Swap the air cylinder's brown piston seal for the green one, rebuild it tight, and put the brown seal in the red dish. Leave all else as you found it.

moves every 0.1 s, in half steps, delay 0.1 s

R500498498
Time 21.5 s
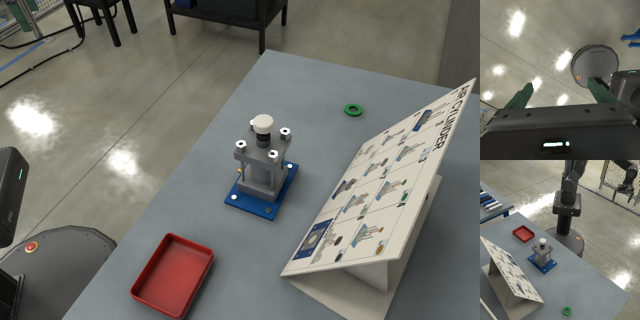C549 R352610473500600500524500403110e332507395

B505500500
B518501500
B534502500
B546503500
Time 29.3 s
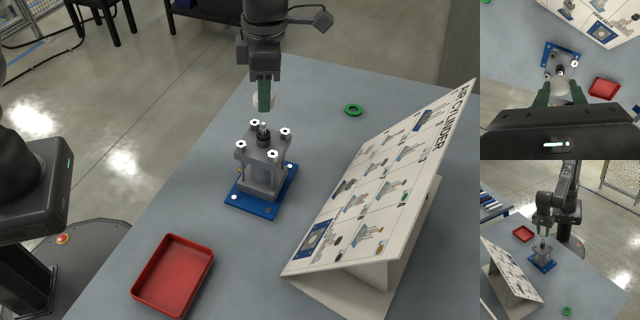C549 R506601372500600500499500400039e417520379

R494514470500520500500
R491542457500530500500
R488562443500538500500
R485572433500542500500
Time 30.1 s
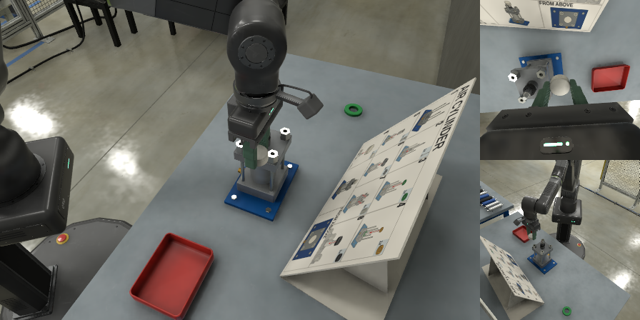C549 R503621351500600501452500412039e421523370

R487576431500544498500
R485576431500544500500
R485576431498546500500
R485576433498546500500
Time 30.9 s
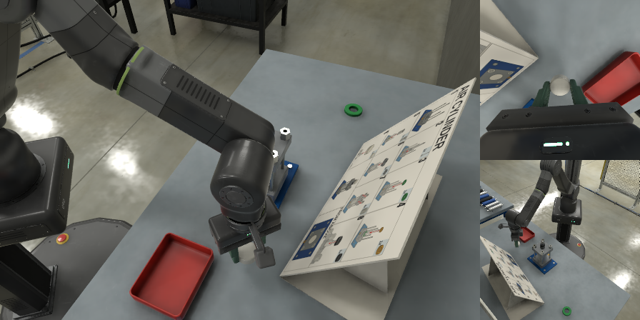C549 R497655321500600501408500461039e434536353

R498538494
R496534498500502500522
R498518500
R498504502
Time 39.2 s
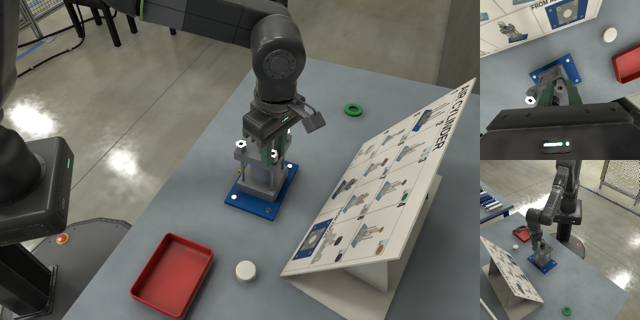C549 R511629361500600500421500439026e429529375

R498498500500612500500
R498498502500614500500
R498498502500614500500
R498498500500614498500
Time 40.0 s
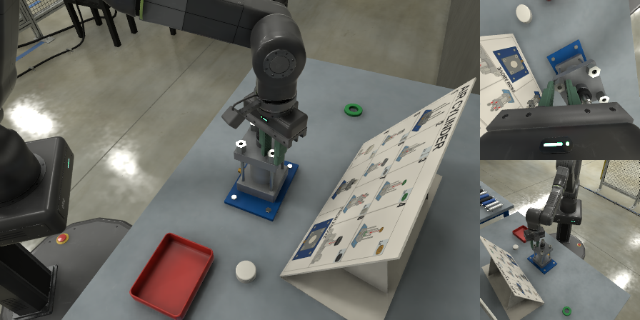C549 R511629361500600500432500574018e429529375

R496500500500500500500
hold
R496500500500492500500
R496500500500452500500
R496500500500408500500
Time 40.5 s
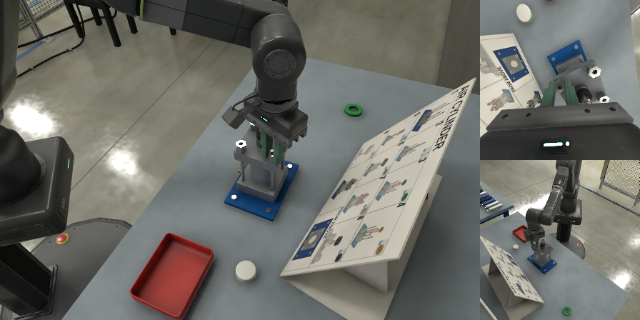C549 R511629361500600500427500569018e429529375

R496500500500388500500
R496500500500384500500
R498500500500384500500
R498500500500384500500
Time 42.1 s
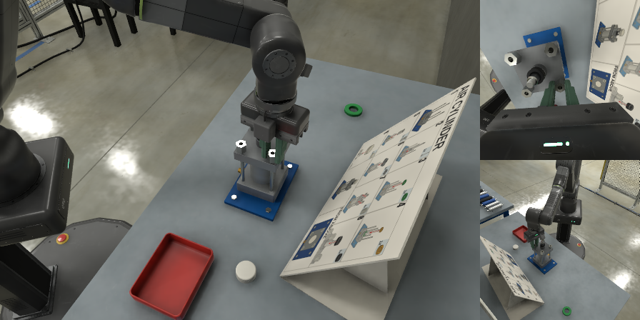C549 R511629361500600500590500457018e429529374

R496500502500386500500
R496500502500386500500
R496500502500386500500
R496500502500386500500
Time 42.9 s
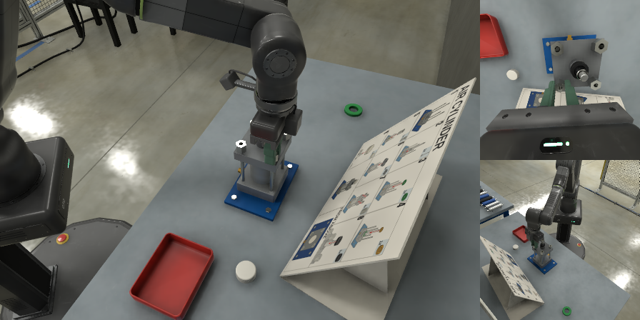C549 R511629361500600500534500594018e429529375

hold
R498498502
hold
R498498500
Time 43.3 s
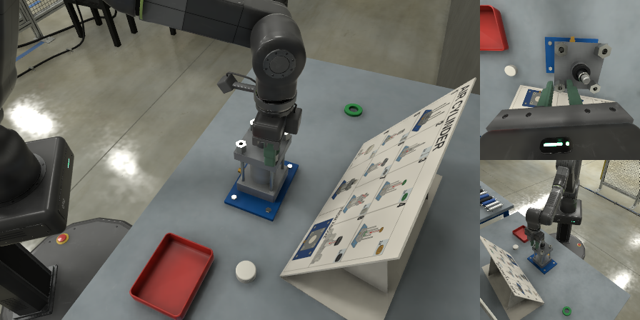C549 R511629361500600500530500595026e429529375

hold
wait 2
R498498500500548500500
R498498500500596500500
R498498500500612500500
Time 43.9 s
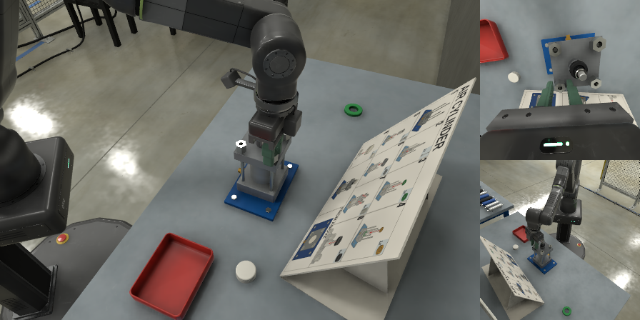C549 R511629361500600500553500585026e429529374

R498498502500614500500
R498498502500614500500
R498498500498614500500
R498500500498614500500
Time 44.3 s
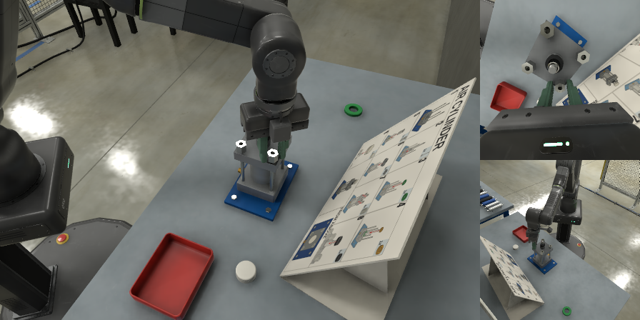C549 R511629361500600500599500514026e429529374

R498500500500614500500
R498498500500614500500
R498498500500614500500
R498498502500614500500
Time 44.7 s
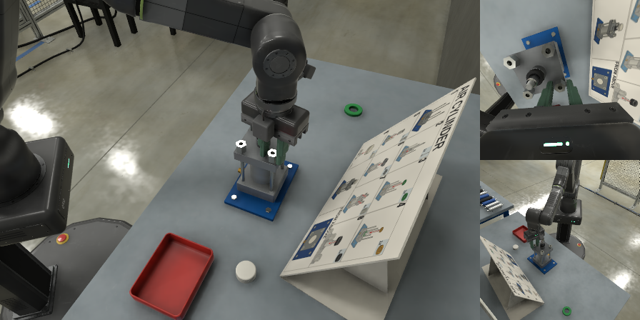C549 R511629361500600500574500433026e429529375

R498498500500614500500
R498498500500614500500
R498498500500614500500
R498498500500614500500
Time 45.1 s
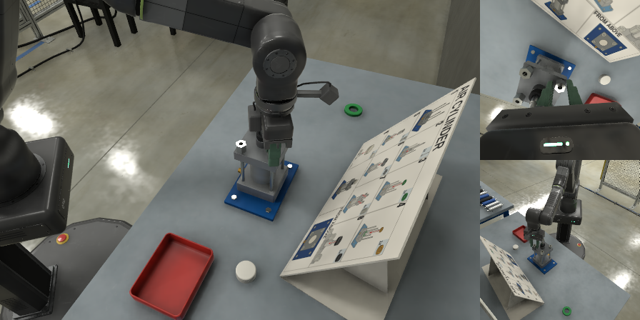C549 R511629361500600500496500400026e429529375

R498500500500614500500
R498500500500614500500
R496498500500614500500
R496498500500614500500
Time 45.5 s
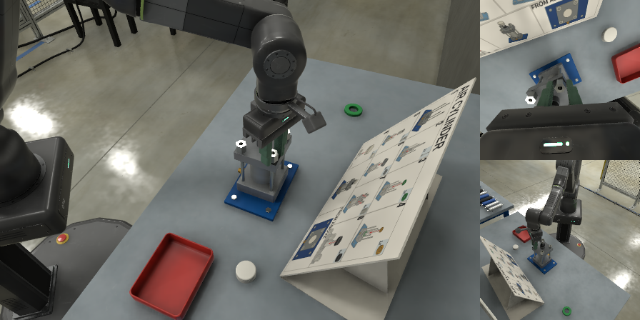C549 R511629361500600500421500439026e429529374

R498498502500612498500
R498498502500612500500
R498498500500614500500
R498498500500614500500
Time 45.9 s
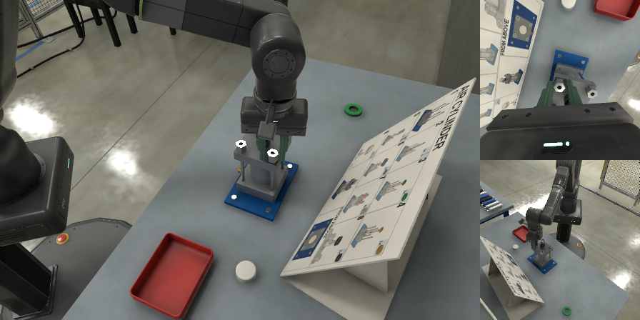C549 R511629361500600500402500520026e429529375

R498498500500606500474
R498498500500566500500
hold
R498498502500504500500
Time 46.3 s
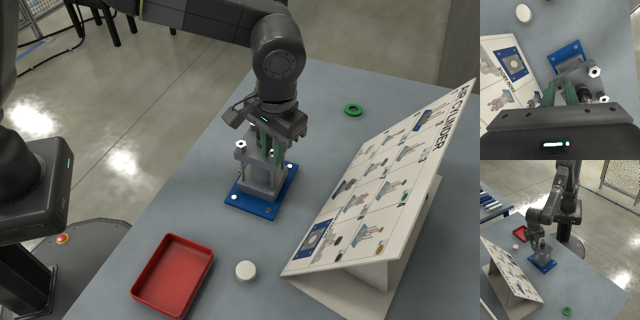C549 R511629361500600500432500574018e429529374

R498498502500492500500
R498498502500450500500
R498498500500408500500
R498498500500390500500
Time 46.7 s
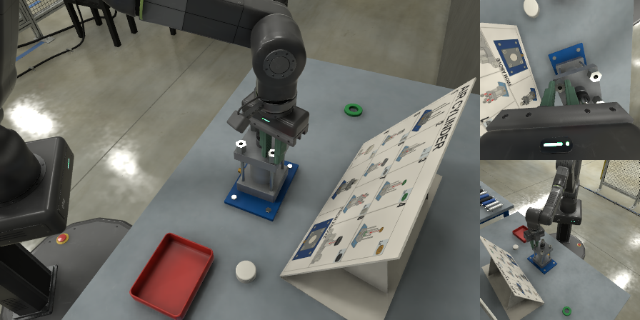C549 R511629361500600500416500554018e429529374

R498498500500386500500
R498498502500386500500
R496498502500386500500
R496498502500386500500
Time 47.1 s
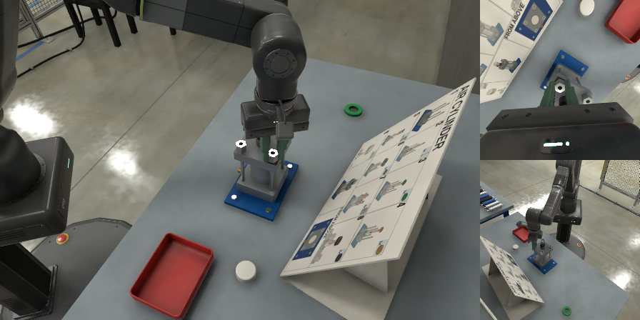C549 R511629361500600500404500471018e429529375

R496498502500386500500
R496498502500386500500
R496498500500386500500
R496498500500386500500
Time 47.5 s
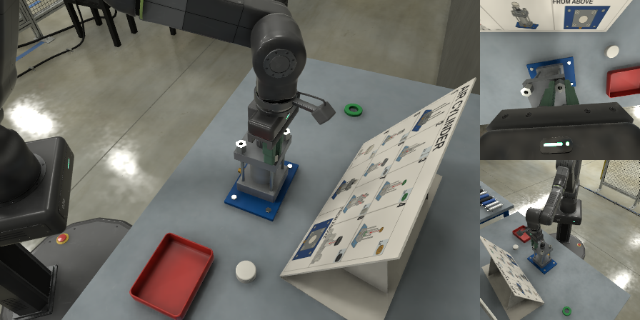C549 R511629361500600500461500408018e429529375

R496498502500386500500
R496498502500386500500
R496498502500386500500
R496498500500386500500
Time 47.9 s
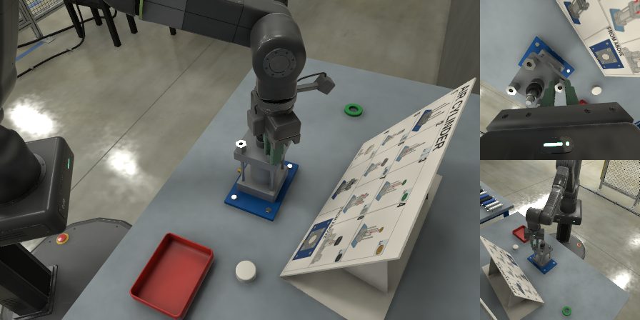C549 R511629361500600500546500411018e429528375

R496498500500386500500
R496498500500386500500
R496498500500386500500
R496498502500386500500
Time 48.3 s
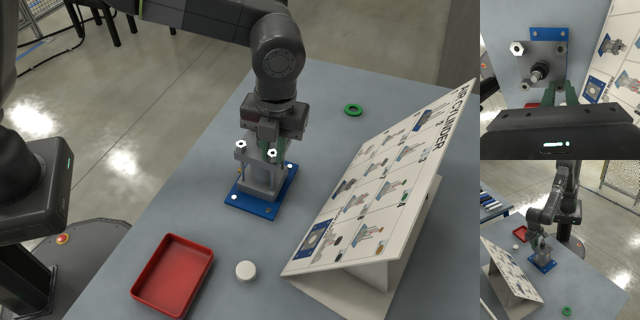C549 R511628361500600500597500478018e428528375

R496498502500386500500
R498498500500386500500
R498498500500388500500
R498498500500388500500
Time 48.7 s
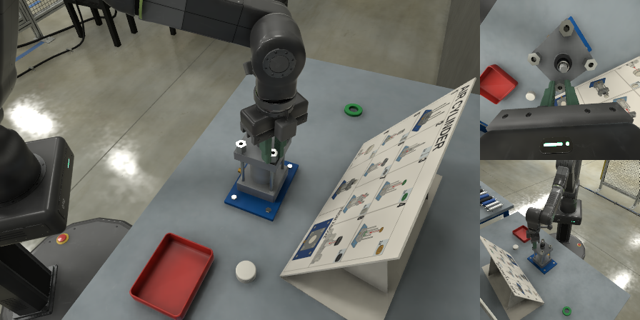C549 R511628361500600500580500560018e429528375

R498498500500394500515
R498498500500434500508
R498498502500476500500
hold
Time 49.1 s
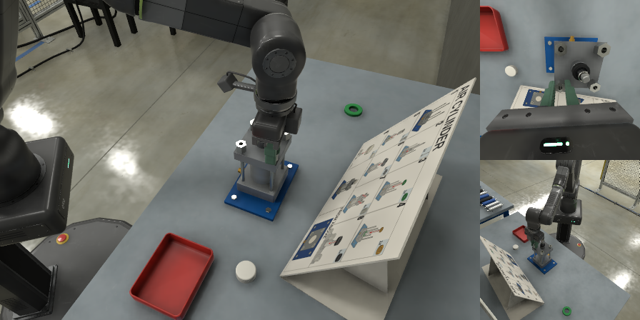C549 R511628361500600500530500595018e429529374

hold
hold
R496500500500510500500
R496500500500550500500
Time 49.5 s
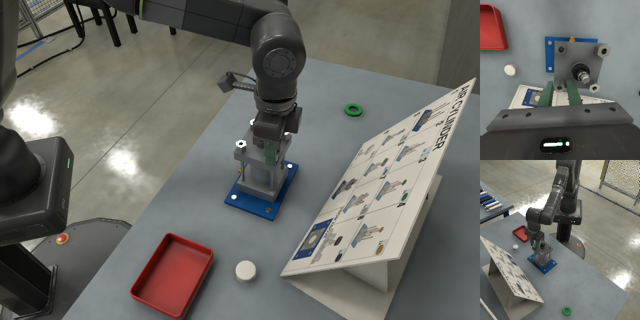C549 R511628361500600500531500595026e429529375

R498498500500592500500
R498498500500610500500
R498498500500612500500
R498498500500614500500
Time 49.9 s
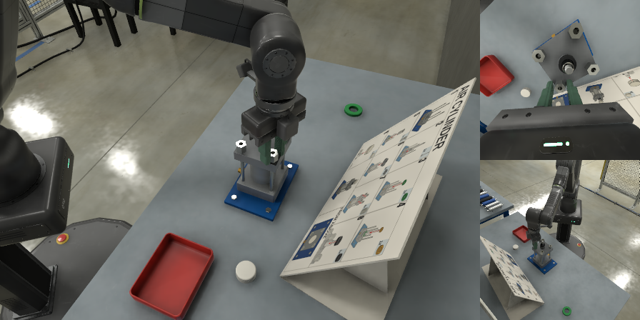C549 R511629361500600500584500555026e429529375

R498498500500614500500
R498498500500614500500
R498498500500614500500
R498498500500614500500
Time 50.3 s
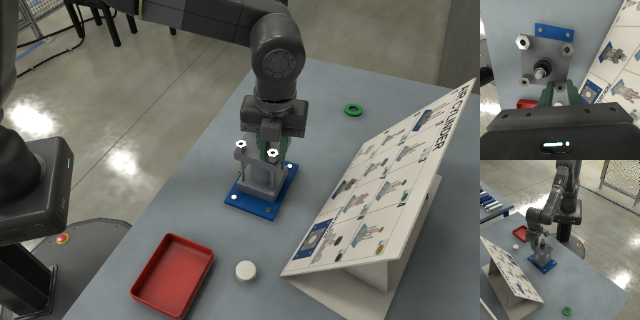C549 R511628361500600500596500471026e429528374

R498498500500614500500
R498498500500614500500
R498498502500614500500
R498500502500614500500
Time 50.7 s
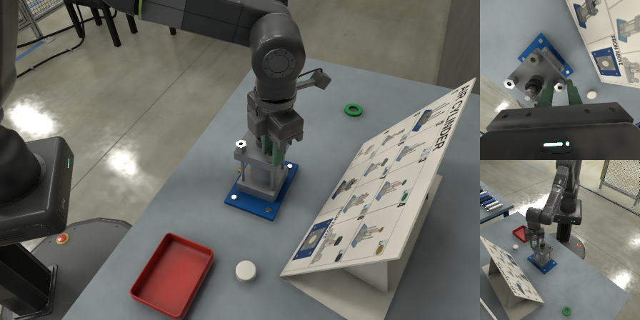C549 R511628361500600500539500408026e428528374

R498500500500614500500
R498498500500614500500
R498498500500614500500
R496498500500614500500
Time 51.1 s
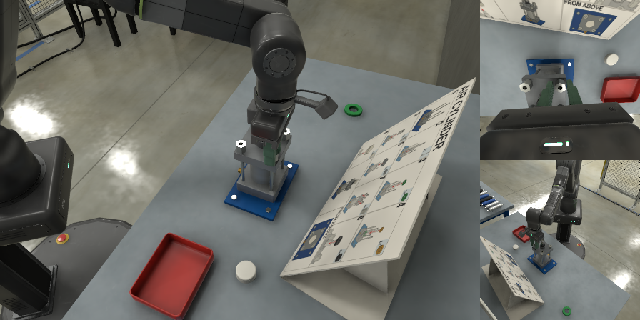C549 R511628361500600500454500411026e429529375

R498498500500614500500
R498498500500614500500
R498498500500614500500
R498498500500614498500
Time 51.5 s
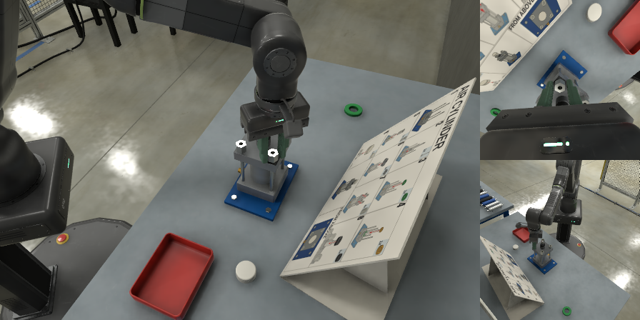C549 R511628361499600500403499478026e429529375

R498498500500614498500
R498498502500612500500
R498498502500606500474
R498500500500566500500
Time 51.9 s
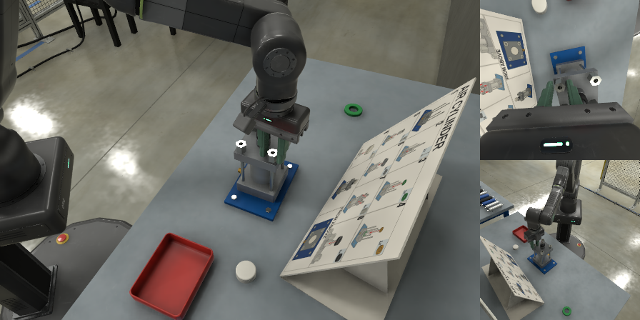C549 R511628361500600500420500559026e429529375

R496498500500522498500
hold
R498498500500500500500
hold
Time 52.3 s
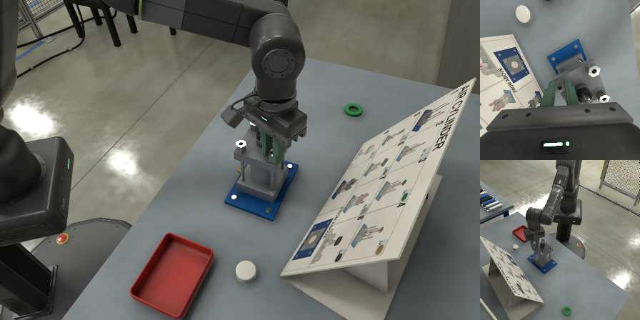C549 R511628361500600500433500574018e428528375

hold
hold
R498498502500452500500
R498498502500402500500
R498498502500386500500
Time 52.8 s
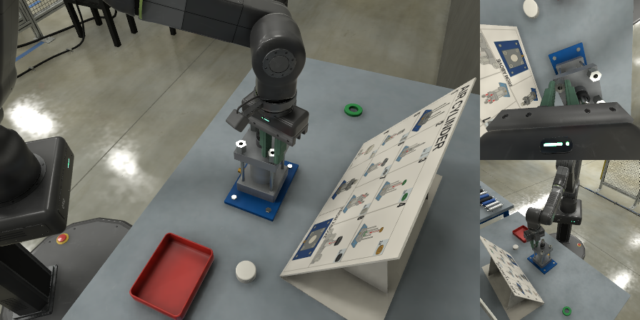C549 R511628361500600500416500554018e429528375

R498498502500386500500
R498498502500386500500
R496498502500386500500
R496498502500386500500
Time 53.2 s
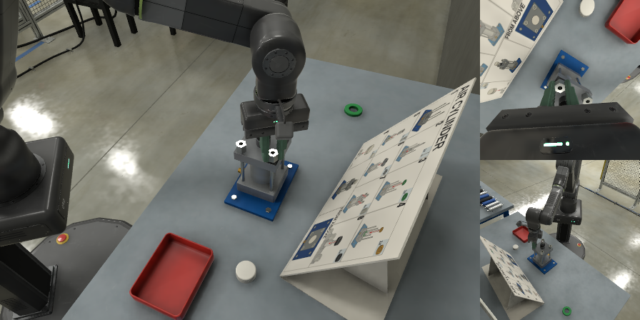C549 R511628361500600500404500471018e429528375

R496498502500386500500
R496498502500386500500
R496498500500386500500
R496498500500386500500
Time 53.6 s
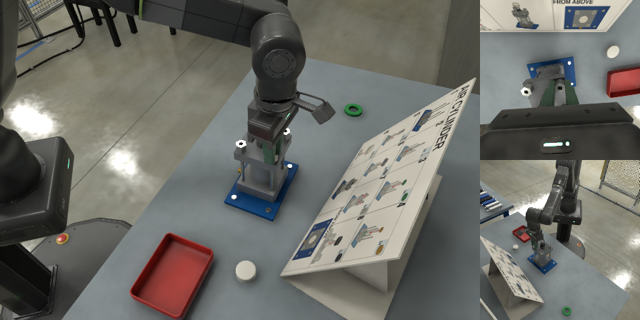C549 R511628361500600500461500408018e428528374

R496498502500386500500
R496498502500386500500
R496498502500386500500
R496498500500386500500
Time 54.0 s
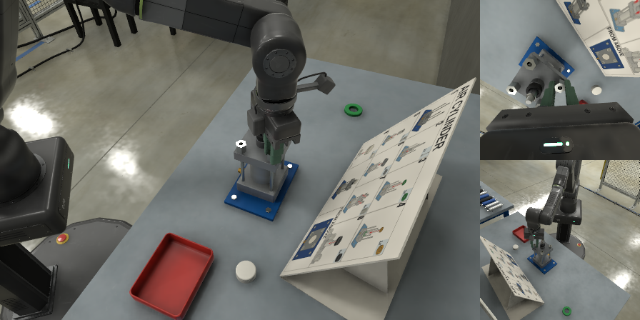C549 R511628361500600500546500411018e429528374

R496498500500386500500
R496498500500386500500
R496498500500386500500
R496498500500386500500
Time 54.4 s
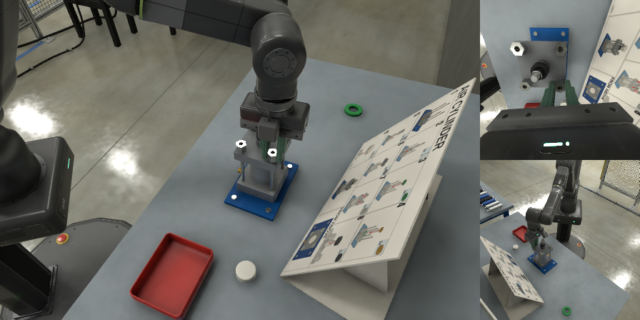C549 R511628361500600500597500478018e429529374

R498498500500386500500
R498498500500386500500
R498498500500386500500
R498498500500388500500
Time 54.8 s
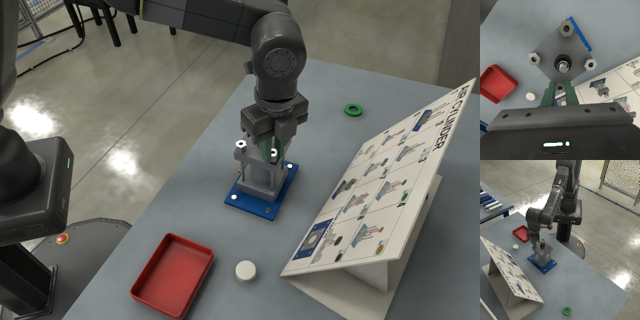C549 R511628361500600500580500560018e429529375

R498498500500396500514
R498498502500434500508
R498498502500476500500
hold
